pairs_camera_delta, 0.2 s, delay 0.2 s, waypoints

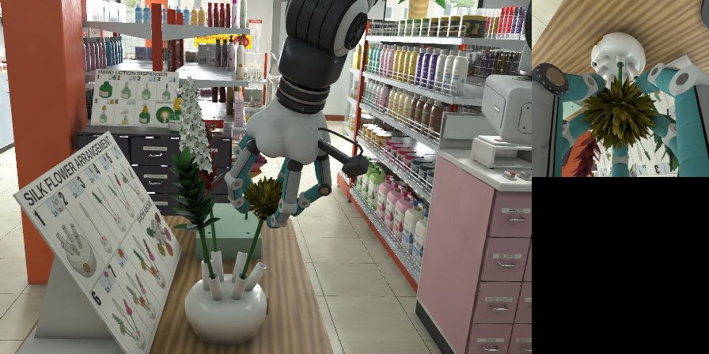R 3 30 665, -24 80 55, -96 -26 -5, 56, tips 0 -37 146, 36 -12 146, 21 29 146, -21 29 146, -36 -12 146. Base. Camera 467, 4 -96 -28

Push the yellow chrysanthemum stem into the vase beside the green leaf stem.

position x=+1 y=-4 z=-2 rotation rx=+0.4 ry=+0.1 rz=-0.5 grip=+2 thumb thumb_x=+0 thumb_y=-1 thumb_z=+0 index index_x=+1 index_y=+0 index_z=+0 middle middle_x=+0 middle_y=+1 middle_z=+0 ring ring_x=+0 ring_y=+1 ring_z=+0 little little_x=-1 little_y=+0 little_z=+0 | base forward=+1 left=+0 turn_left=+0.0
